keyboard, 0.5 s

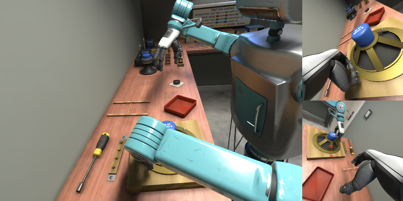R 49 247 673, 0 100 0, -77 0 -64, 81, tips 15 -1 124, 21 94 126, 4 95 126. L -55 417 320, 0 100 0, 39 0 -92, 0, tips 17 -35 106, 19 -56 108, 7 -44 66. Base. Camera 1310, -5 53 85, 100 10 0

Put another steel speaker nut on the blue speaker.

L> d3 f14 w2 x1
